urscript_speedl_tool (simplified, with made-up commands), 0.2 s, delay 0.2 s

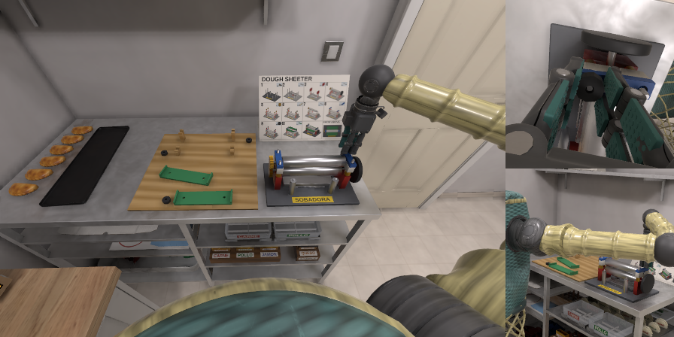R 341 465 569, 0 100 0, -10 0 -100, 25. Base. Head -19 45. Camera 1492, 0 71 70, 100 0 0

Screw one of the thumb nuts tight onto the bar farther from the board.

speedl(in_tool([-0.001, -0.004, 0.000, 0.03, -0.02, -1.63]), a=5)
rq_move(169)
set_base([0.000, 0.000, 0.00])
set_head([0.00, 0.00])
